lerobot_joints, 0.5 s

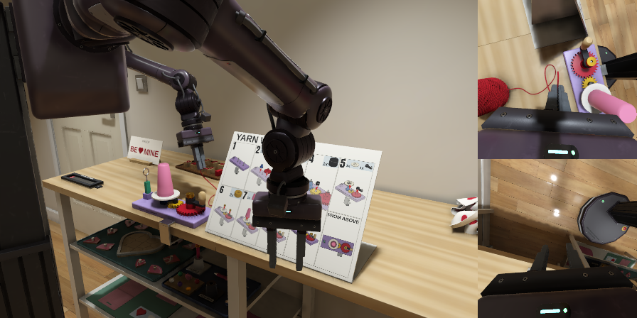R joints 97 94 -127 118 -64 -14 63, 301 -404 132, 0 0 -100, -75 67 0, 35. L joints 69 64 -95 111 -55 -4 47, 404 188 134, 3 -34 -94, -100 -9 0, 1. Torso joints 853. Base. Camera -40 -841 482, 48 83 -28, 87 -50 -2
{"right_j1.pos": 97.3, "right_j2.pos": 93.7, "right_j3.pos": -126.5, "right_j4.pos": 118.5, "right_j5.pos": -63.6, "right_j6.pos": -14.0, "right_j7.pos": 63.4, "right_grip.pos": 32, "left_j1.pos": 68.9, "left_j2.pos": 63.5, "left_j3.pos": -95.2, "left_j4.pos": 110.7, "left_j5.pos": -55.1, "left_j6.pos": -3.5, "left_j7.pos": 47.1, "left_grip.pos": 1, "t1.pos": 853.0, "forward.pos": 0.0, "left.pos": 0.0, "turn_left.pos": 0.0}

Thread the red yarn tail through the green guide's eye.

{"right_j1.pos": 97.3, "right_j2.pos": 93.5, "right_j3.pos": -126.6, "right_j4.pos": 118.4, "right_j5.pos": -63.6, "right_j6.pos": -13.9, "right_j7.pos": 63.5, "right_grip.pos": 32, "left_j1.pos": 68.9, "left_j2.pos": 63.5, "left_j3.pos": -95.2, "left_j4.pos": 110.6, "left_j5.pos": -55.0, "left_j6.pos": -3.5, "left_j7.pos": 47.0, "left_grip.pos": 0, "t1.pos": 853.0, "forward.pos": -9.7, "left.pos": -14.8, "turn_left.pos": 14.6}
